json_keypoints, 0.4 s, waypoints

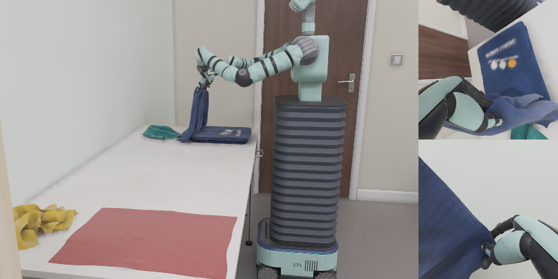R 557 -129 1084, 29 0 -96, 96 -1 29, 0, tips 17 48 99, 16 61 105, 5 26 97. L 557 83 1084, 52 0 -85, 65 65 40, 2, tips 14 -27 105, 18 -42 105, 3 -42 106. Base. Camera 191 2138 1359, 15 -96 -25, -99 -15 0
{"right": {"points": [521.8, -129.6, 1198.9, 547.1, -129.3, 1081.2, 566.3, -129.5, 1087.0], "thumb": [16.9, 48.0, 99.0], "index": [16.4, 61.3, 104.6], "middle": [5.1, 25.5, 97.4]}, "left": {"points": [494.8, 82.5, 1186.6, 564.6, 89.7, 1088.6, 550.4, 75.5, 1079.9], "thumb": [14.0, -27.3, 105.4], "index": [17.6, -41.7, 105.3], "middle": [3.3, -42.1, 106.4]}, "base": [0.0, 0.0, 0.000]}

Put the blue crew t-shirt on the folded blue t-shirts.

{"right": {"points": [399.5, -129.3, 1090.5, 433.4, -128.9, 975.0, 452.0, -129.0, 982.2], "thumb": [18.7, 70.3, 81.5], "index": [16.5, 37.0, 96.2], "middle": [5.1, 25.6, 97.4]}, "left": {"points": [382.7, 83.4, 1082.8, 450.6, 89.2, 983.5, 435.8, 78.9, 974.8], "thumb": [18.9, -72.0, 78.2], "index": [14.5, -13.7, 87.3], "middle": [4.9, -26.0, 95.8]}}
